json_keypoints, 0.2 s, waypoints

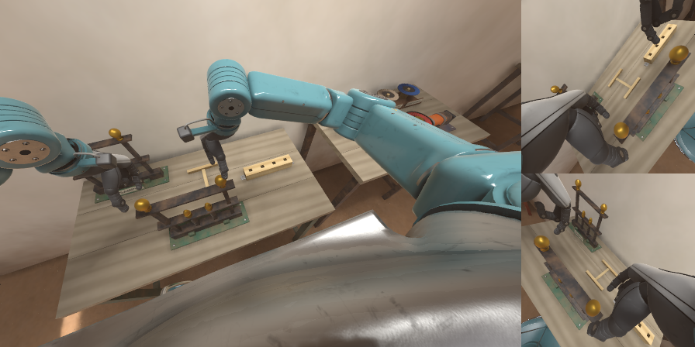R 387 -11 350, -36 9 -93, 91 25 -33, 44, tips 15 6 124, 15 87 125, 6 43 74. L 380 202 347, -38 11 -92, -91 15 39, 42, tips 15 -8 124, 15 -86 126, 6 -44 74. Base. Head -21 57. Camera 100 -25 727, 51 -19 -84, -35 -94 0
{"right": {"points": [430.5, -22.0, 461.0, 357.9, -19.3, 360.2, 416.1, -3.2, 339.1], "thumb": [15.1, 6.3, 124.5], "index": [15.5, 87.2, 125.0], "middle": [6.1, 43.3, 74.0]}, "left": {"points": [425.7, 189.6, 457.7, 351.7, 207.0, 359.7, 408.3, 197.6, 335.2], "thumb": [15.1, -7.6, 124.0], "index": [15.5, -86.4, 125.5], "middle": [6.3, -43.7, 74.1]}, "base": [0.0, 0.0, 0.000], "head": [-0.359, 0.998]}

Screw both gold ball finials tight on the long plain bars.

{"right": {"points": [426.6, -0.3, 459.6, 352.1, -12.1, 360.9, 409.9, 0.0, 336.5], "thumb": [15.0, 6.4, 124.5], "middle": [6.7, 43.7, 73.9]}, "left": {"points": [426.2, 186.2, 457.0, 351.2, 206.5, 360.3, 407.8, 197.1, 334.8], "thumb": [15.2, -7.2, 124.0], "index": [15.5, -86.6, 125.5], "middle": [6.3, -43.4, 73.8]}, "base": [-0.1, 0.1, 0.000], "head": [-0.357, 0.998]}
